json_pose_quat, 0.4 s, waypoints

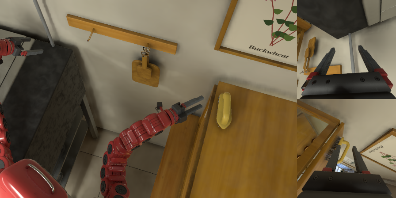R 704 -408 1445, 72 -66 -21, 36 10 93, 39. L 760 375 1426, 63 -34 -70, 47 88 0, 77. Camera 65 -344 2834, 39 10 -92, 29 -96 2
{"right": {"position": [0.704, -0.408, 1.445], "rotation": [0.608, 0.652, 0.424, 0.159], "gripper": 0.039}, "left": {"position": [0.760, 0.375, 1.426], "rotation": [0.373, 0.225, 0.895, -0.094], "gripper": 0.077}}

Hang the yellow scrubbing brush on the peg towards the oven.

{"right": {"position": [0.671, -0.481, 1.452], "rotation": [0.640, 0.725, 0.176, 0.185]}}
